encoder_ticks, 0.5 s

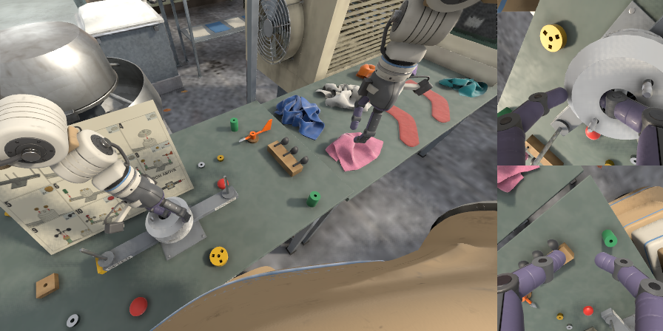R joints 142 59 -135 117 -80 22 -12, 321 -412 250, 0 0 -100, -88 48 1, 28, tips 0 -23 146, 0 22 146. L joints 94 19 -105 101 -58 16 45, 320 62 132, -21 -33 -92, 58 71 -39, 23, tips 0 20 144, 0 -20 145. Torso joints 600. Base. Camera 85 -29 601, 55 -22 -81, -37 -93 0
3659,2715,513,3377,1135,2301,1917,28,0,-23,146,0,22,146,3117,2266,855,3199,1392,2224,2565,23,0,20,144,0,-20,145,600,0,0,2048

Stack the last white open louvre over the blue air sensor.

3657,2712,514,3376,1136,2302,1917,29,0,-22,145,0,23,146,3120,2271,854,3195,1390,2231,2559,42,0,33,146,0,-25,146,600,0,0,2048
